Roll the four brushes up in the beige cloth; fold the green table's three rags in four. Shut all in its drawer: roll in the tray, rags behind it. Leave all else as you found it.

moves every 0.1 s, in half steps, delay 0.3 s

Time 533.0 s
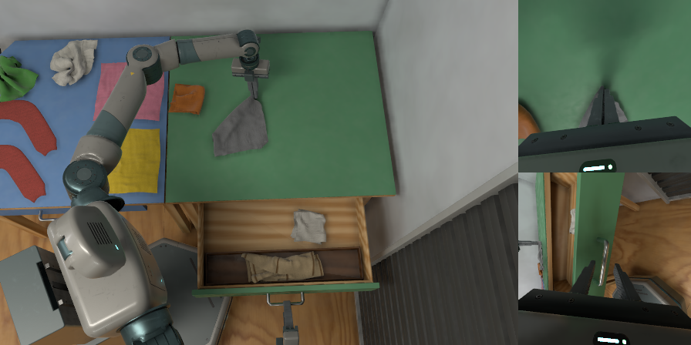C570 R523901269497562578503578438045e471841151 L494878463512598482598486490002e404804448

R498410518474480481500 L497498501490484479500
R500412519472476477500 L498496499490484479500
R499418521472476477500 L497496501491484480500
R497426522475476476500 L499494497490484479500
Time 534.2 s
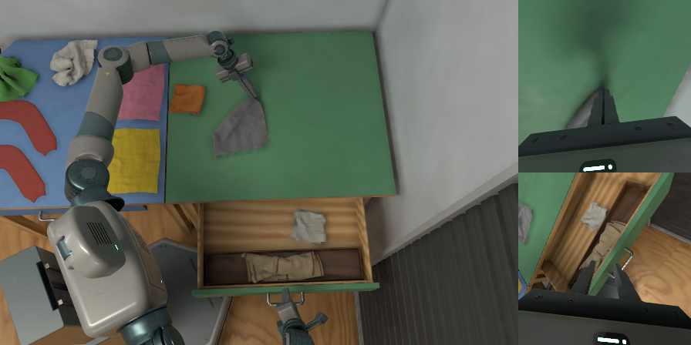C570 R522866279498586550547545424045e506832168 L494878463550583476587454520002e381809449

R484466580484466485500
R480470585484464485500e586484642
R480476590485464486500e582458634 Le504494501
R479480587485466486500e576438621
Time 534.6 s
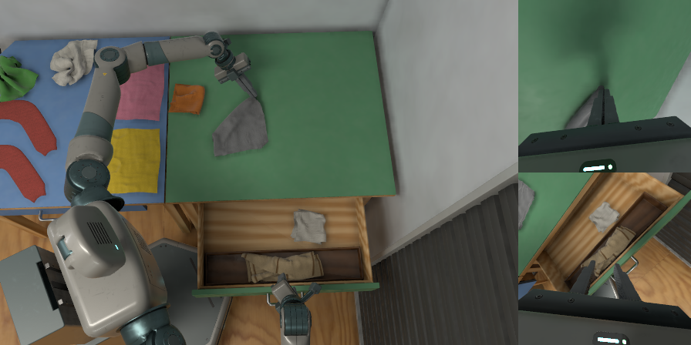C570 R520860291498591541564533430045e521837191 L494878463552582475585453522002e380809449

R486486562489476491500e551452586
R491492532
hold
hold
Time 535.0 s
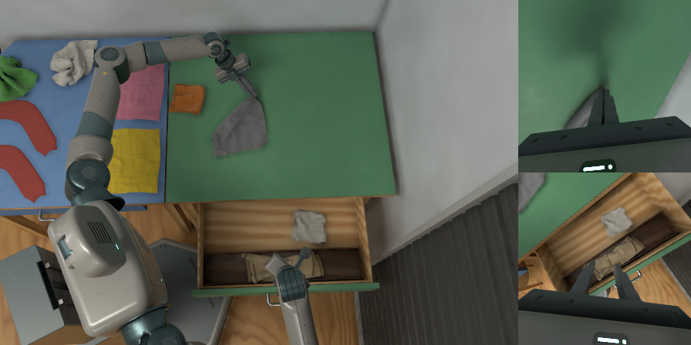C570 R517856306499595532579521443045e533830211 L494878463552582475585453522002e380808449

hold
hold
hold
hold
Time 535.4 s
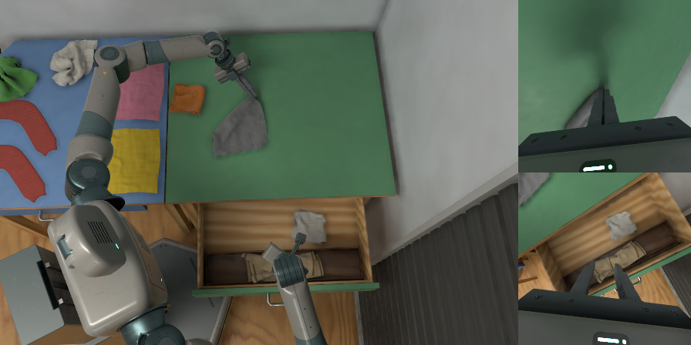C570 R516855308499595530581519445045e534828213 L494878463552582475585453522002e380808449

R501500496
hold
L501498496
hold
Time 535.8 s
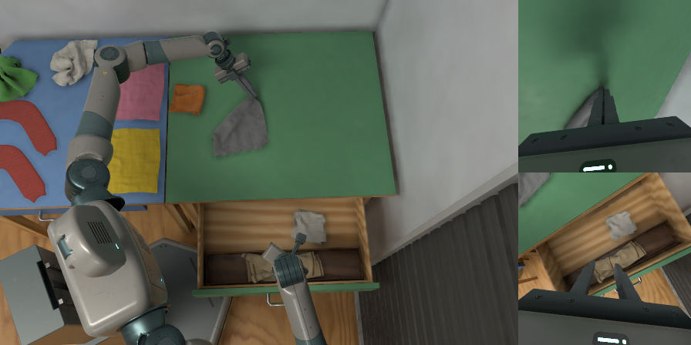C570 R516855308499595531581519445045e534829213 L494878463552582475585453522002e380808449

hold
L501498496
L506496494 B500500502
L514496490501502498500 B500500505
L520496487501504498500 B500500508
L528498483501506498500 B500500510
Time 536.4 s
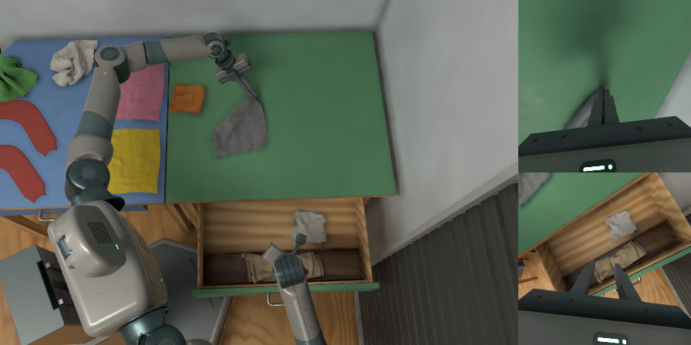C570 R517856308499595531581519445045e534829213 L494878463552582475585453522002e380808449

L536498478500506500500 B500500513
L544498472500506500500 B500500516
L550496467500508500500 B500500518
L556496466500508500500 B500500519
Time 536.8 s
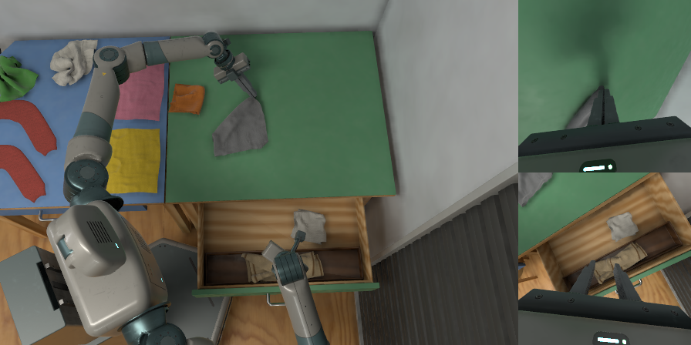C570 R516856311498595531583519447045e536829217 L493878463552582475585452522002e379809449

L562496463501510498500 B500500520
L566496459501510498500 B500500522
L569496457501510498500 B500500523
L571496457500510500500 B500500524
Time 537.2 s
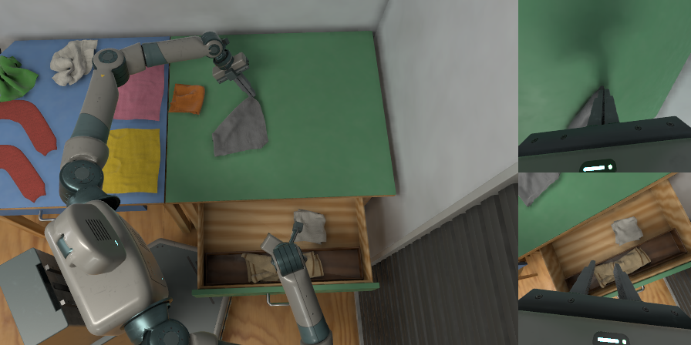C570 R514856317496595530585519451045e539829225 L492878464552582476585453522002e379811447

L573496457500512500500e582504493 B500500524
L572498457500512500500 B500500524
L573498455500512500500 B500500524
L571498456500510500500 B500500523
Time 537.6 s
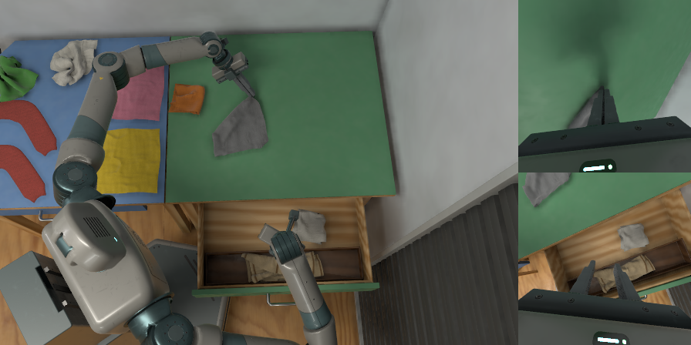C570 R512856325494595530588519457045e543829235 L492878464552582476585452523002e379812445

L567496459501510499500 B500500522
L565496460501510499500 B500500521
L560496464501510499500 B500500520
L556496466500508500500 B500500518
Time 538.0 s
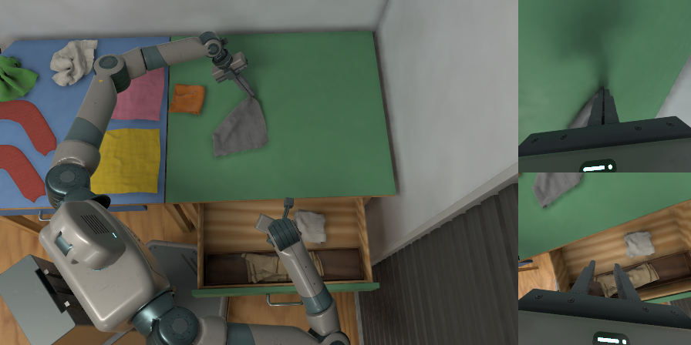C570 R509856333492595530591519463045e546829245 L492878464552582476585453523002e380813443

L549498471500508500500 B500500516
L541498474500506500500 B500500513
L534498478500506500500 B500500511
L527496482 B500500508
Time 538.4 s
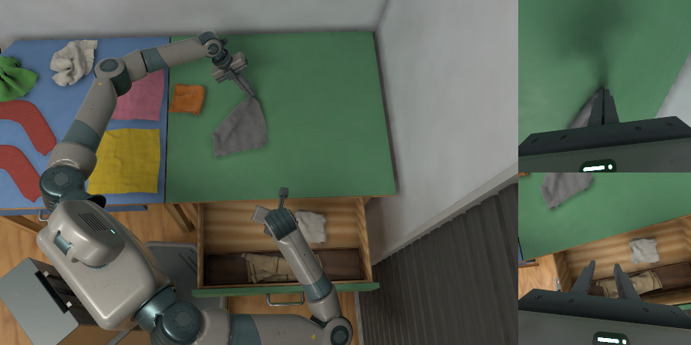C570 R505856340490595529593519469045e548829254 L492878464552582476585452523002e381814441

L518496487 B500500506
L511498491
hold
hold
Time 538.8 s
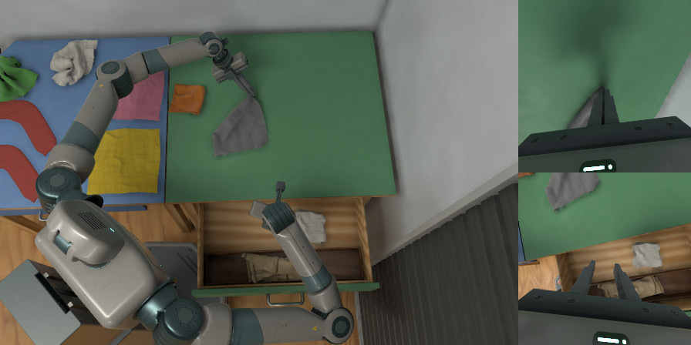C570 R504856343490595529594519471045e548829257 L492878464552582476585453523002e382814440

hold
R499498506499498498500
R499498540495490494500e506474552
R499500581490478488500e509444602
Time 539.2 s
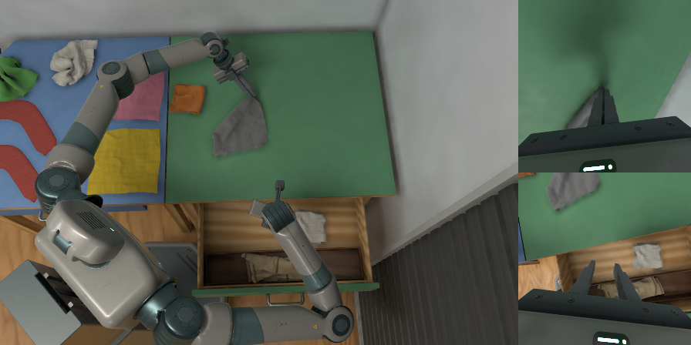C570 R504856343489595529594519472045e548829258 L493878463552582476585453523002e382814440

R501502611486472483500e506428633
R501502621483470480500e492434647
R500502619485470482500e485430639
R501504614487472485500e475440630
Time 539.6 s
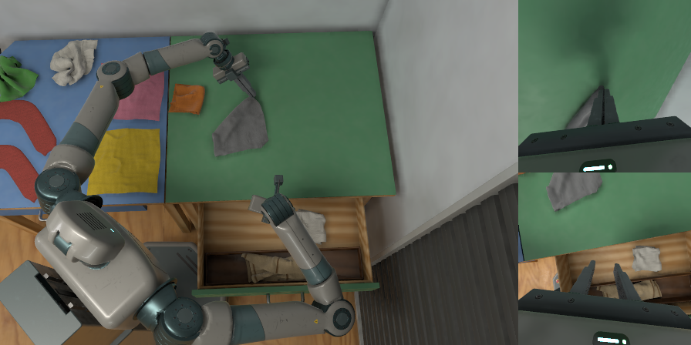C570 R504856353492597523597513480045e550822270 L493878463552582476585453523002e382814440

R500504609488476489500
R499506605490480490500
R498510601491482495500
R498512598492484496500
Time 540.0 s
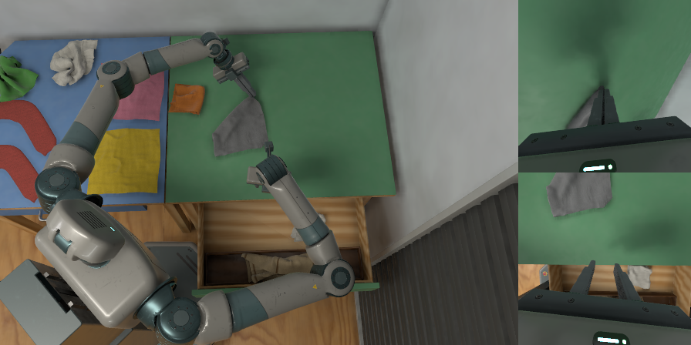C570 R504857371497599514600504494045e546812293 L493878464552582476585453523002e382814440

R497516593493486498500
R496520592493486498500
R496524589494488499500
R496530586494488499497
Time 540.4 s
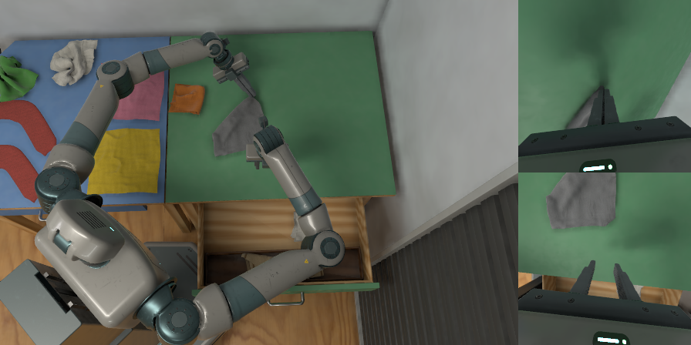C570 R504859388499600507600501504045e538809309 L493878464552582476585453523002e382814440

R498534582496490498497
R497536578497492500500
R496538573497494500500
R494538568497496503500
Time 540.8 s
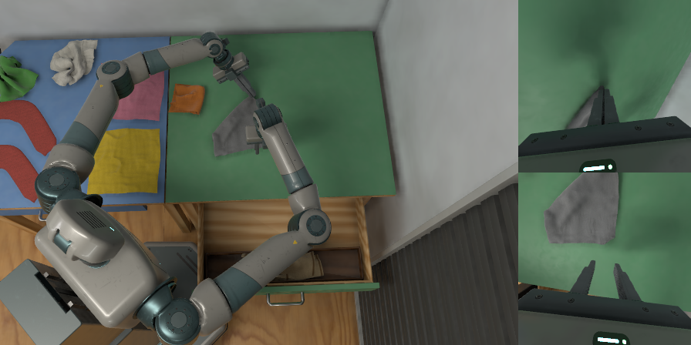C570 R503864405499600502599501512042e529808323 L492878464552582476585453523002e382814440

R494528546
R498516523
hold
hold
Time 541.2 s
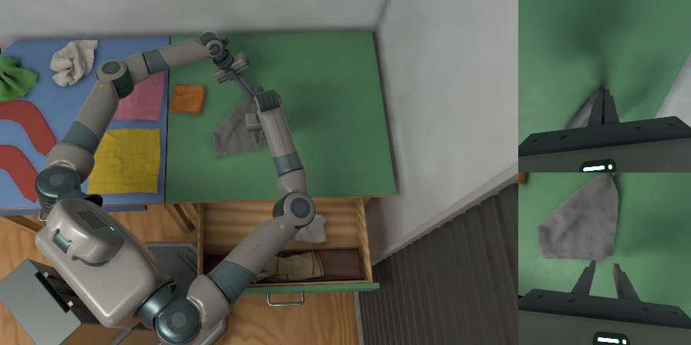C570 R503870417498600499599502515042e518808333 L492878464552582476585453523002e382814440

hold
hold
hold
hold
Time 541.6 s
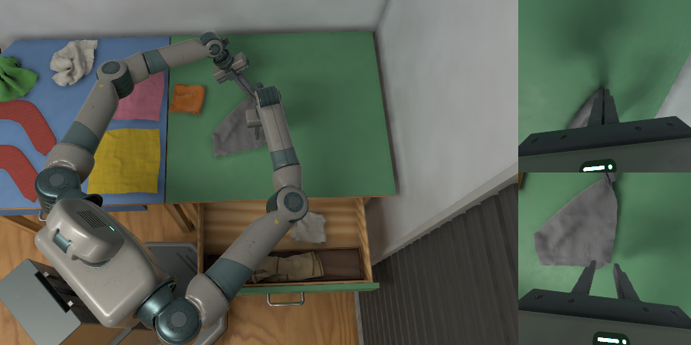C570 R503871417498600500599502515042e518808333 L493878464552582476585453523002e382814440

R497496497
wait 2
R502518509500498500500
R504538520
R505552525
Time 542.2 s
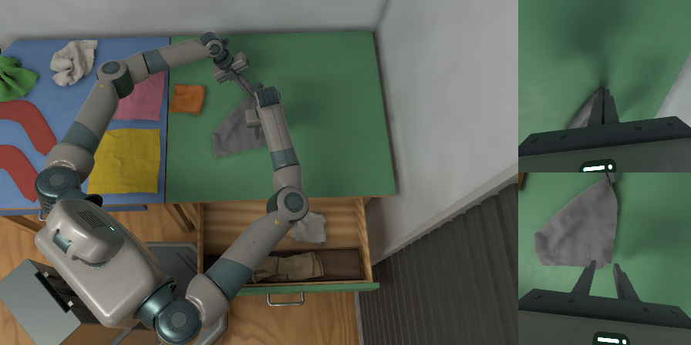C570 R503871418498600500599502515042e518808333 L493878464552582476585453523002e382814440

R504548520502498499500
R503540510502498499500
R504530502
R502522499
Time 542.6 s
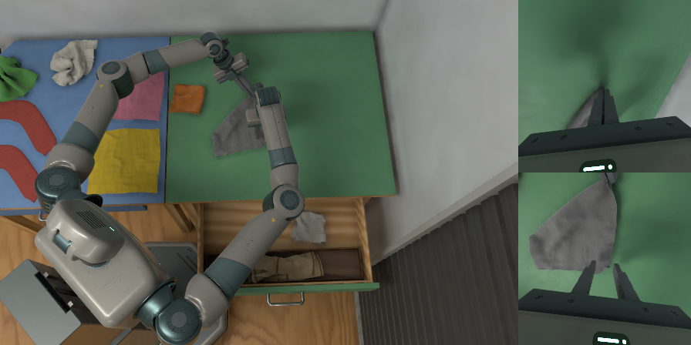C570 R503878421498600499599502516042e513811337 L492878464552582476585453523002e382814440

R500516497500500500494
R497510497
R495504497500500500494
R493504495
